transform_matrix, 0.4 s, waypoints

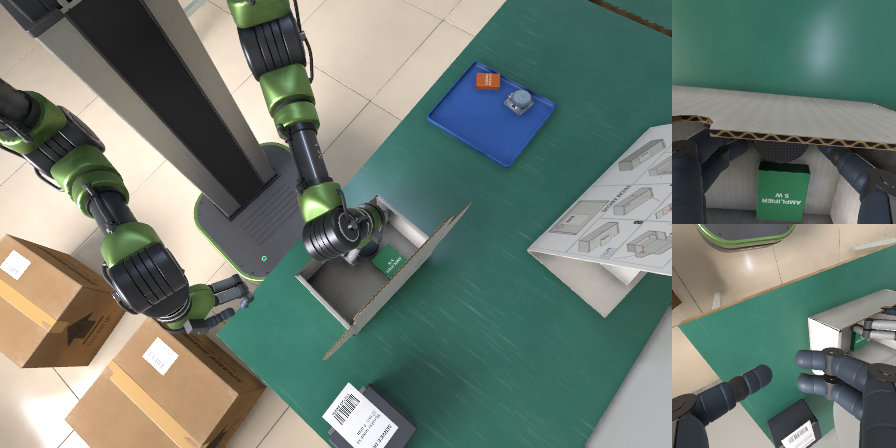R 429 -205 126, 21 40 -89, 8 90 42, 20, tips 0 -19 129, 12 18 131, -12 18 130. L 492 70 20, 0 0 -100, -1 100 0, 66, tips 0 41 145, 12 -43 146, -12 -42 146. Base. Camera 677 -83 846, -30 16 -94, 70 71 -11
right matrix: -0.975 0.075 0.207 0.429 0.154 0.905 0.397 -0.205 -0.157 0.419 -0.894 0.126; gripper: 0.020; thumb: 0.000 -0.019 0.129; index: 0.012 0.018 0.131; middle: -0.012 0.018 0.130
left matrix: -1.000 -0.005 0.002 0.492 -0.005 1.000 0.003 0.070 -0.002 0.003 -1.000 0.020; gripper: 0.066; thumb: 0.000 0.041 0.145; index: 0.012 -0.043 0.146; middle: -0.012 -0.042 0.146
base: 0.000 0.000 0.000

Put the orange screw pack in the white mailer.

right matrix: -0.975 0.075 0.207 0.429 0.154 0.905 0.397 -0.205 -0.158 0.419 -0.894 0.126
left matrix: -0.987 -0.020 0.161 0.488 -0.032 0.997 -0.072 0.093 -0.159 -0.076 -0.984 0.116; gripper: 0.059; thumb: 0.000 0.038 0.145; index: 0.012 -0.038 0.147; middle: -0.012 -0.038 0.147
